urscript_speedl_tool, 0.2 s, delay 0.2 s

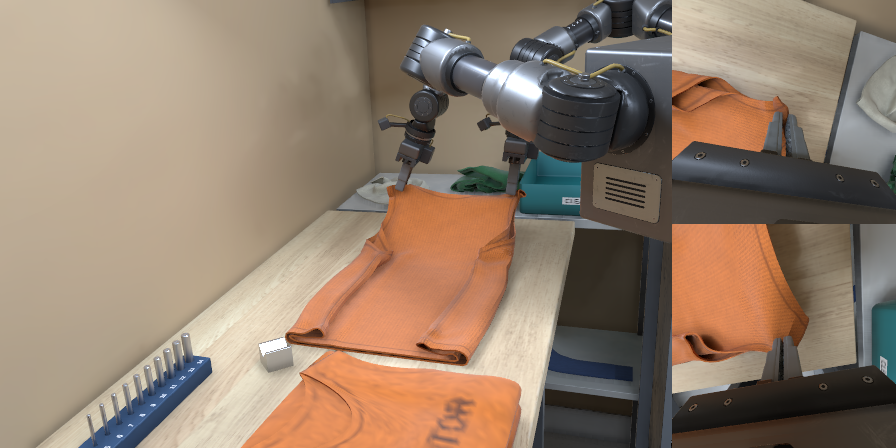R 359 449 1485, -14 99 3, 37 2 93, 3. L 121 447 1585, -33 93 18, 37 -5 93, 7. Base. Camera 1470, -3 32 95, 100 8 0

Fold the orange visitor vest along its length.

speedl(in_tool([0.023, -0.006, -0.128, 0.04, 0.01, 0.03]), a=5) # right
rq_move(253) # right
speedl(in_tool([0.054, -0.001, -0.122, -0.09, 0.16, -0.02]), a=5) # left
rq_move(240) # left
set_base([0.000, 0.000, 0.00])
